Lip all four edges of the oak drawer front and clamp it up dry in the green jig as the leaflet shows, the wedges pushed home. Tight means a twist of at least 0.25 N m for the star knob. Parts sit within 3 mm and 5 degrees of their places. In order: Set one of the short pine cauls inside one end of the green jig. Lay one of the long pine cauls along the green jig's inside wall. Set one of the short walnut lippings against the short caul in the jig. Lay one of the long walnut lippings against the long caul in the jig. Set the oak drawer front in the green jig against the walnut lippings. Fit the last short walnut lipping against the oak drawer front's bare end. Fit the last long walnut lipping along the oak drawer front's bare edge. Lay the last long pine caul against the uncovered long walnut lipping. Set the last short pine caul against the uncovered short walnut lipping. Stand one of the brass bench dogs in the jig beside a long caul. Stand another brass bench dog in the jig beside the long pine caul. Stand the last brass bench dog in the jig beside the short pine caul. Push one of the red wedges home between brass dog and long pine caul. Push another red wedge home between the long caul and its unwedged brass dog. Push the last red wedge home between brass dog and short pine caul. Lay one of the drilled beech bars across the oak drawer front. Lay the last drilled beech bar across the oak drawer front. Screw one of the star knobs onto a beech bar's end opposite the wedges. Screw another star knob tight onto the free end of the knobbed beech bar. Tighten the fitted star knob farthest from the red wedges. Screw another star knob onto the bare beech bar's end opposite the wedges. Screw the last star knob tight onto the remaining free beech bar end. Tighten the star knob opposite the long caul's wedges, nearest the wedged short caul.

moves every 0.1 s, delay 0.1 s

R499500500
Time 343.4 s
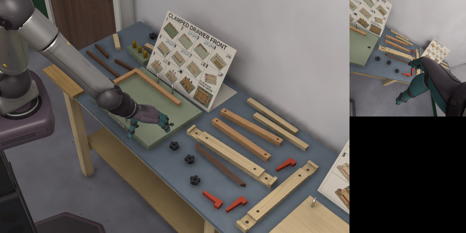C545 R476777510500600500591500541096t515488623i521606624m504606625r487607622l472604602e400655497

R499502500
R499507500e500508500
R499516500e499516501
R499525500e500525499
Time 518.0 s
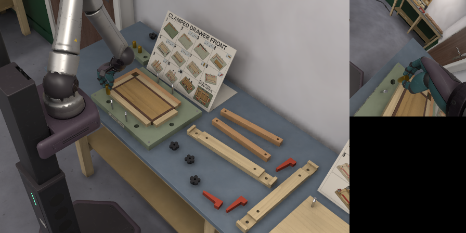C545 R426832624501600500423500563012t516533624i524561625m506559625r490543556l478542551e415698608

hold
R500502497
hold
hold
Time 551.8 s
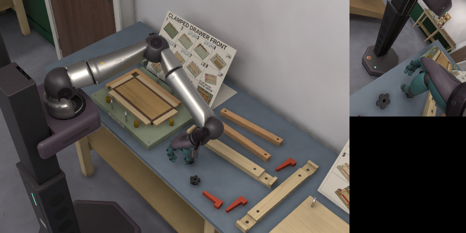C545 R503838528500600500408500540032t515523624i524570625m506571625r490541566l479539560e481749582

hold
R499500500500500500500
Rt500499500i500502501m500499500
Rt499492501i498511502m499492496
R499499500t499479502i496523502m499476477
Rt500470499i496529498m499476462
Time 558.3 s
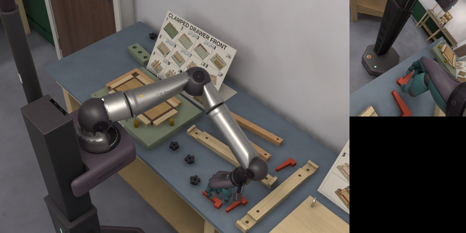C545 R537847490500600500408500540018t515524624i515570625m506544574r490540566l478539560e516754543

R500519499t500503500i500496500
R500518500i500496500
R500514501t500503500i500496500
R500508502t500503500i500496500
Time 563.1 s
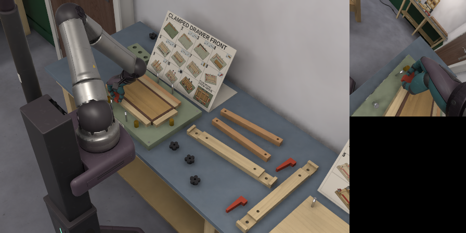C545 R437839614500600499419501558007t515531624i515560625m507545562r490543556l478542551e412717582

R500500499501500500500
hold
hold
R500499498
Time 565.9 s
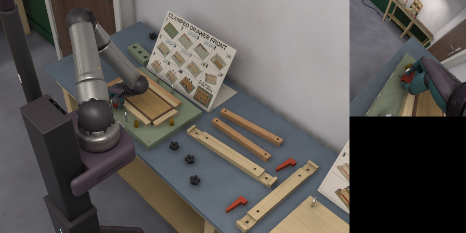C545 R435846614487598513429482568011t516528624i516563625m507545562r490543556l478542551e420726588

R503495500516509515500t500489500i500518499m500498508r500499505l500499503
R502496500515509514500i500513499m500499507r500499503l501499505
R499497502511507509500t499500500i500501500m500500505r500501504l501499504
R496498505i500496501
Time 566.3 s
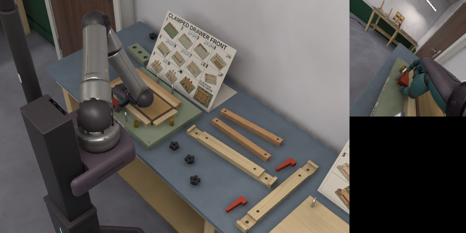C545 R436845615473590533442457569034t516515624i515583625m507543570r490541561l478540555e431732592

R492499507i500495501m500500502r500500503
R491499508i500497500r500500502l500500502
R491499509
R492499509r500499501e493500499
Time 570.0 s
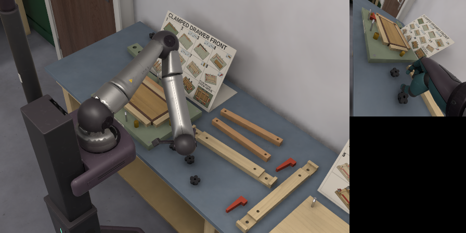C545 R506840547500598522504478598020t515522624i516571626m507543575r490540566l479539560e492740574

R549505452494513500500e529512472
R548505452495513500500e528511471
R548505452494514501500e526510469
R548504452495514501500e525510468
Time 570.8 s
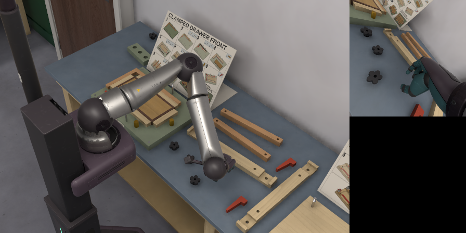C545 R541844514502600508536492593020t515522624i515571626m507543575r490540566l479539560e511748553

R547505454495513502500e517513466
R540504460496511501500e513512472
R531503469496509501500e509512480
R518501482e505506488
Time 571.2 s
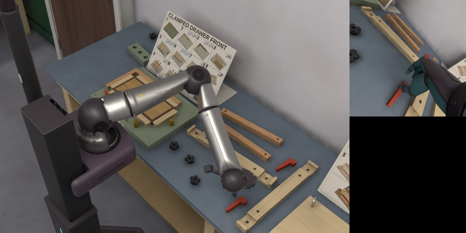C545 R557846498500600502550498587020t515522624i515571626m507543575r490540566l479539560e517752541

R508500491499503500500
hold
R499499500
hold
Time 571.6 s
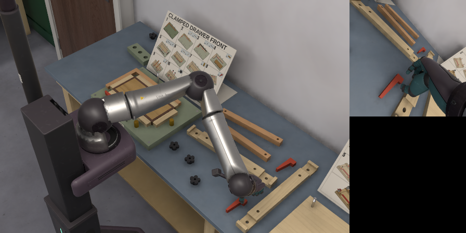C545 R562846493499600500554500584020t515522624i515571626m507543575r490540566l479539560e518754538

hold
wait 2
R498499501
hold
hold
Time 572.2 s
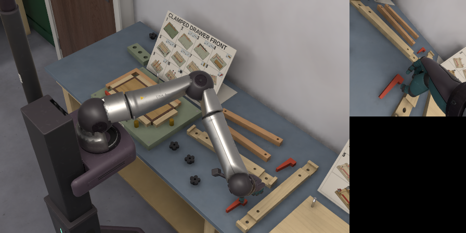C545 R562846493500600500554500584020t515522624i515571626m507543575r490540566l479539560e518753538

hold
hold
R498506500t500505500i500494499
R498512501500500499500
R498518501t500505500i500495500
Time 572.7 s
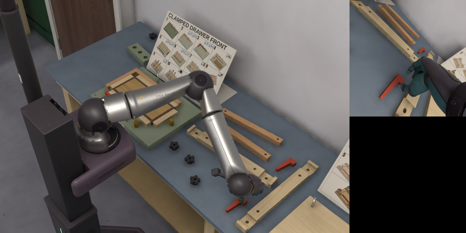C545 R562847493500600500554500584016t515525624i516568625m507543575r490540566l479539560e518754538

R498520501t500504500i500497500
R498518501t500503500i500496500
R497514501t500503500i500496500
R498508501t500504500i500496500
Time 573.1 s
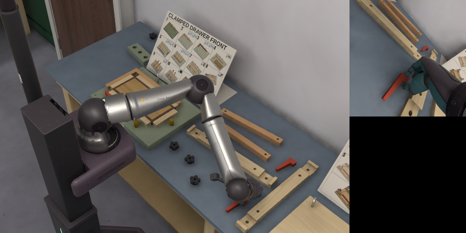C545 R561854494500600500554500584009t515529624i516564625m507543575r490540566l479539560e519757537

Rt500503499i500497499m500500499
Rt500509497i501491497m500500497r500500497l500500498
R499500500t501515495i502485495
Rt502517495i503484495m500500497r500500497l501500497
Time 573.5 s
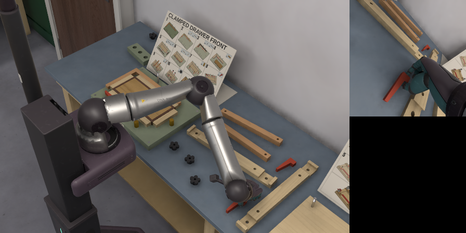C545 R561855494500600500554500584007t515531624i515562625m507543573r490540565l479539559e519758537

Rt502517495i503484494m500500497r500500497
Rm500500497r500500497l501501497
Rm500500497r500500497
Rm500500497r500500497l500500498
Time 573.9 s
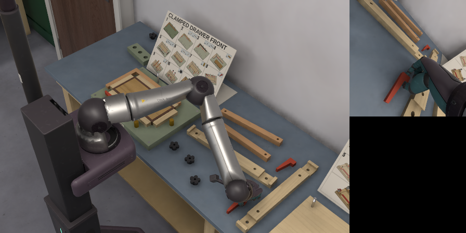C545 R561855494500600500554500584006t515531624i516561625m507543569r490540561l479540555e519758537

R499497500m500500497r500501497l500500498
R498486500
R496472502500501500500m500500497r500501498l500501498
R486463511500506500500e489472524
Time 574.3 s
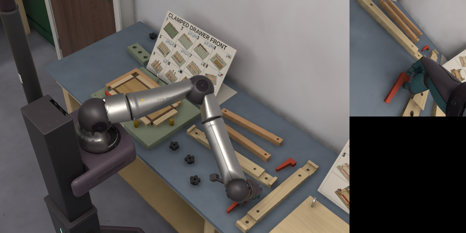C545 R561853494500600500554500584006t515531624i516561625m507543566r490541558l479540553e519758537

R475463521500513500500e481467538
R462473533500519500500m500501499r499501499l500501499e473467549
R453483540500523500500t503519494i503483494e466468553
R448491544500526500500m500501499r500501499e459469554
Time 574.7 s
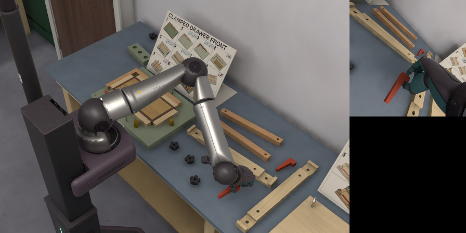C545 R553842502501600500567500574007t515531624i516561625m507544563r490542557l478541552e513747548

R446494545500527501500r500502499e453470553
R446495544500527501500i501482493e447470551
R446496544500526501500e440471549
R446496544500526500500e432470546
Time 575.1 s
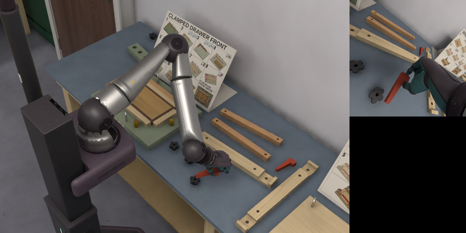C545 R535840518501600500587500549007t515532624i516561625m507545563r490543556l478542551e498737566

R447495544500526500500e423469542
R447495544500527501500e413468536
R447495543500527501500
R447495543500526500500
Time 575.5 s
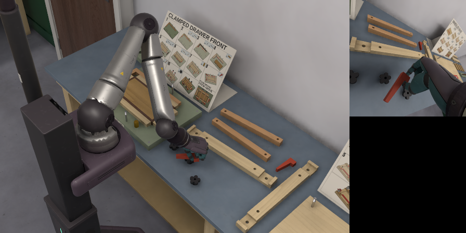C545 R516838533500600500598500519007t515532624i515561625m507545563r490543556l478542551e473726581

R447495543500526500500
R447495544500526500500
R447495544500527501500
R446496544500527501500
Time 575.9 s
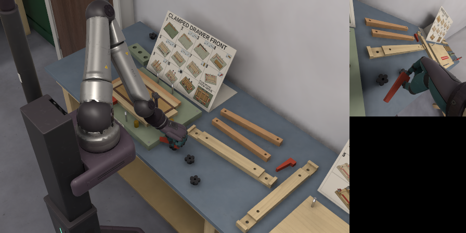C545 R499837549501600500599499488007t515532624i515561625m507545563r490543556l478542551e436716585

R446496544500527501500
R446497544500527501500e411512469
R449499542500525501500e431515472
R460507533499520500500e458518485
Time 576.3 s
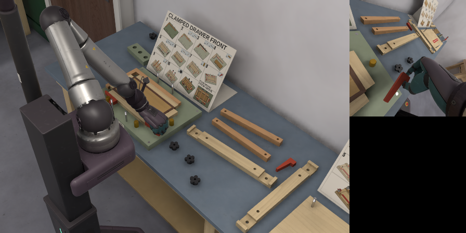C545 R480836564500600500590500456007t515532624i515561625m507545563r490543556l478542551e400716576

R472514523499514500500e476520496
R486513512e491515503
R495507505500503501500e497508503
Re500502501
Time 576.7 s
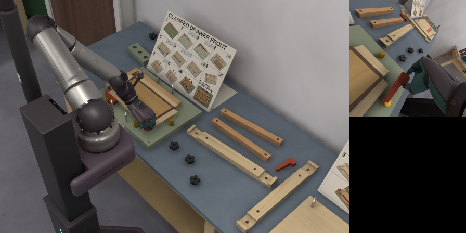C545 R470839572500600499582499443007t515532624i515561625m507545563r490543556l478542551e388722572

hold
hold
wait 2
R501500498
R502500498
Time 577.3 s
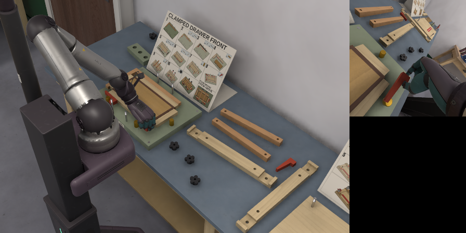C545 R470839572499600499582500442007t515532624i515561625m507545563r490543556l478542551e388722572

hold
hold
hold
R500503499501504499500
R499507498501507499500
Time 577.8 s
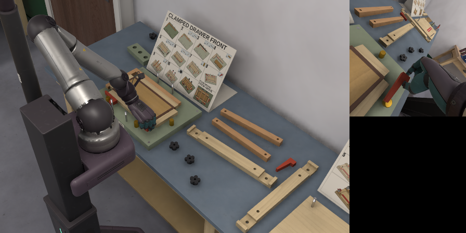C545 R471840572499600499582500442007t515532624i515561625m507545563r490543556l478542551e389722573

R499513498501507499500
R500517499501504500500
R500518500501502500500
R498516502
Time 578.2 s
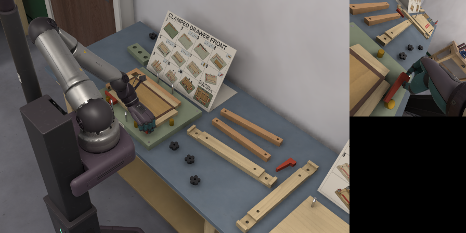C545 R470843572501600500578500437007t515532624i515561625m507545563r490543556l478542551e389726575

R496510505
R494505509
hold
R498500503
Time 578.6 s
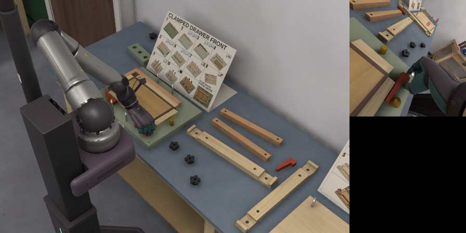C545 R469848574500600501577500436007t515532624i515561625m507545563r490543556l478542551e389730577

hold
hold
R500498501503502504500t502514496i502487496
R501496502506505507500t501505499i501495499
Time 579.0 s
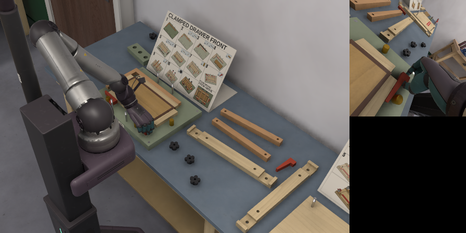C545 R469848575500600501577500436007t515532624i515561625m507545563r490543556l478542551e388730577

R501495502509507510500t500499500i500501500
R502495502510507511500t500497500i500503500
R501495502510508511500t501495500i500505500
R502495502510508510500t502483500i500517500m500499505r500498504l501498502
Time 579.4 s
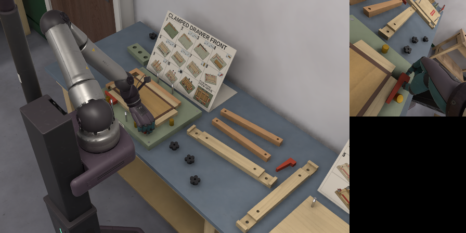C545 R468847576489599511571516431011t514529624i515565625m507545563r490543556l478542551e399721579

R502496502510508510500t503478499i500522499m500499506r500499503l500499503
R502496501511507510500t503480499i500513500m499500506r500498506l500498506
R501496501511507510500t502486499i500503500m499500506r500499504
R500496501511507509500m500500505r500500504l500500503
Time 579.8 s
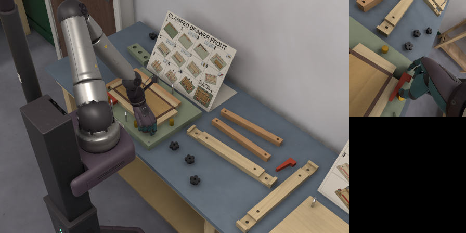C545 R468845578479595525562532428043t516507624i515584625m506544569r490541561l478540556e415711579

R498497503507505506500t499504501m500500504r500500502l501500502
R495498505t499508501m500500502r500500502
R492499507t499508501r500500502
R491499509r500500502l500500501
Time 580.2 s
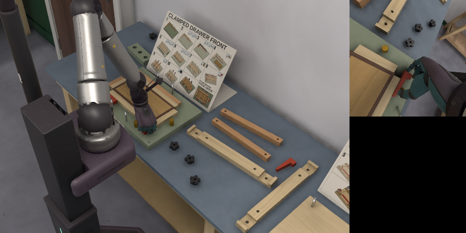C545 R467844580474591533555542428040t516508624i515582625m506544574r490541564l479539559e427705577

R492499509r500499501
R492499508r500499501
R492500508
R492500507
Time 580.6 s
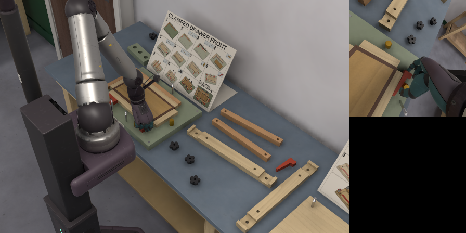C545 R465844583475591533555542428037t515511625i515582625m506544574r490540566l478539559e422706577

R495500505
R498499502501500500500
R501499498
R503499495
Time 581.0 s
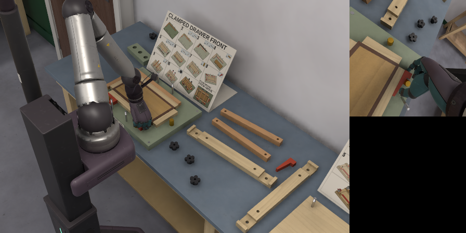C545 R463844585475591533555542428037t515511625i515582625m506544574r490540566l478539559e420707577

R503500495
hold
hold
hold
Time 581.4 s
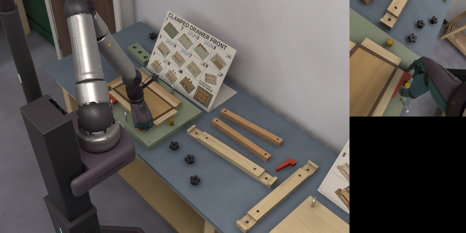C545 R464844584475591534555542428037t515511625i515582625m506544574r490540566l478539559e421706577

hold
hold
R500499498
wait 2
R502488496t500511500i500489500
R503476494t500503500i500496500
R504461494t500509499i500490499m500500498r500500498l500500498
R506453496500499500500t500503500i500495500m500500501r499500500l501500500
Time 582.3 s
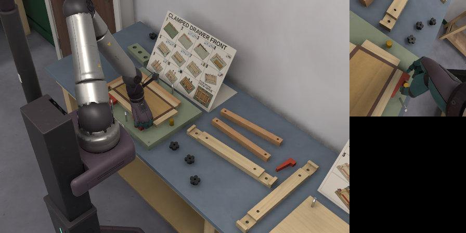C545 R464841583475591534555542428028t515517625i515576625m506544574r490540566l478539559e421704574

R517454494499494499500t500503500m500500501r500500501
R531461491498489498500i500499500m500500501r500500501l500500501
R547474486497484497500t501509498i501491498m500500498r500500499l500500499
R557487484497481497500t500501500i500499500m500500499r500501500l500500501
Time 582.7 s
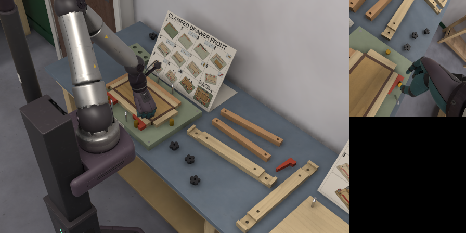C545 R469826581473591531560541431022t515520625i515571625m506543574r490540566l479539559e418694564

R562497482496479496500t500506499i500494499r500500499l500500499
R564503482497478496500t499498501i499505501m500500501r500500501l500500501
R564505482497478495500
R564505481498478495500
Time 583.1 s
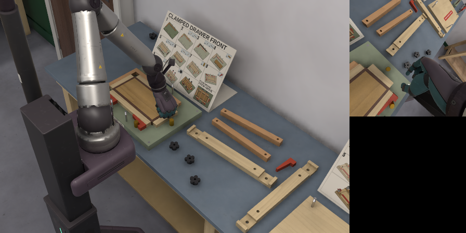C545 R490823576471593521576536446015t515525624i516567625m506543573r490540566l478539559e432693565

R564505481498478494500i500501500
R564505480498478494500t500499500
R563506481498478494500
R563505481499478494500
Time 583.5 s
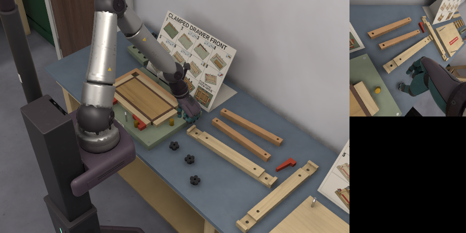C545 R512825569472595510590530467020t515523625i515571625m506543574r490540566l478539560e451695565

R563505481499478494500
R564505480500478494500
R563505480500478494500
R563505480501478494500
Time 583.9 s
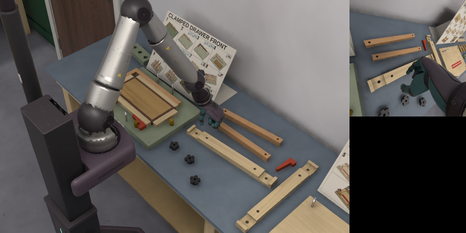C545 R534827563477597502597523492020t515522625i515571625m506543574r490540566l478539560e472696556

R563505480501478495500
R563505480501478495500
R563505480502478495500
R563505480502478494500
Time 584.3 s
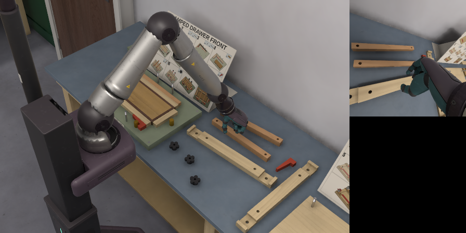C545 R557830556482598496597518519020t515522625i515571625m506543574r490540566l478539560e492700538

R563505480503478494500
R563505480503478494500
R563505480504478495500
R563505480504478495500
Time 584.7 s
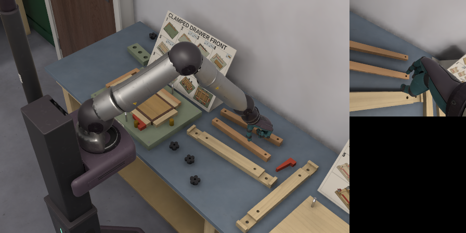C545 R579832550490599495589511544020t515522625i515571625m506543574r490540566l478539560e507711513

R562506480504478495500
R560509480504478496500
R555516481504480496500
R548524483504483497500
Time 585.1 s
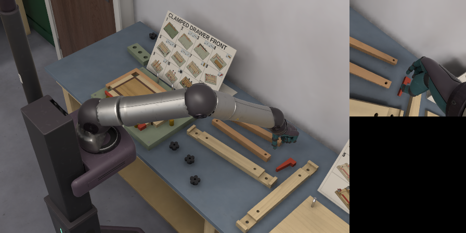C545 R602834544496600497574505567020t515522625i515571625m506543574r490540566l478539560e517734493

R533530487503488497500
R519531493502493498500
R508522496
R502511499500499499500
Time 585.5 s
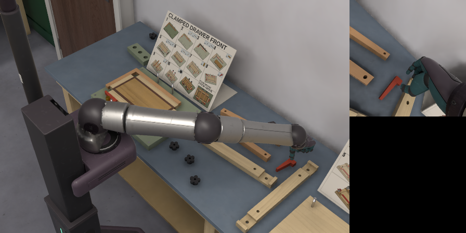C545 R615844539499600500562500578020t515522625i515571625m506543574r490540566l478539560e522759494

hold
hold
hold
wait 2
R497498502
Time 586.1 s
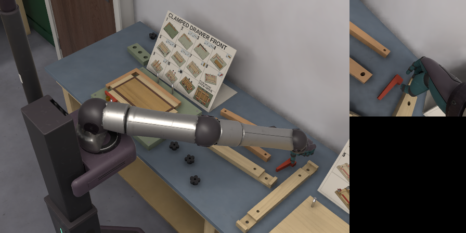C545 R616847538500600500562500579020t515522625i515571625m506543574r490540566l478539560e522763495

hold
hold
hold
Rt500502500
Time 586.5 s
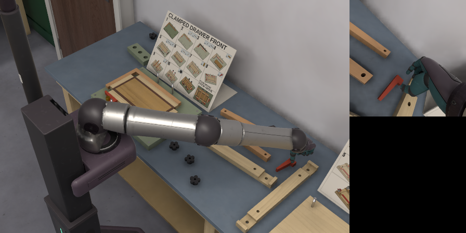C545 R616846539500600500562500579020t515522625i515571625m506543574r490540566l478539560e522762495

R496504500t500506500i500496500
R494510500
R494517500t500505500i500496500
R497519500t500505500i500495500
R498517500499500499500t500504500
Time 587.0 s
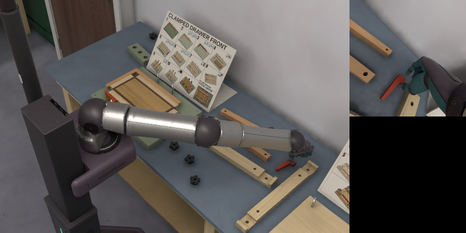C545 R615850539499600500562500579012t515528625i515567625m506543574r490540566l478539560e522763494

R498513501t500504500i500495500
R497508501t500500499i500499500
Rt501508498i501492498m500500499r500500499l501500499
R498501501t501515495i502485495m500500497r500500497l501500497
